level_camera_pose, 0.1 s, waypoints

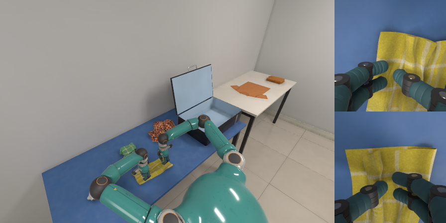R -45 974 783, -3 100 4, 69 5 -72, 5, tips 0 -12 146, 12 10 147, -12 11 147. L -169 974 658, -3 100 4, -68 -5 73, 6, tips 0 12 146, 12 -11 146, -12 -11 147. Base. Camera 1011, -1 56 83, 100 1 0
R489743446497600504569505428005t500500500i500500500m500500500 L458744414497600504432495573006t500500500i500500500m500500500 B500500500

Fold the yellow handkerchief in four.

R491745445497600505568506427005m500501500 L460745412496600505433494574006i500499500m500500501
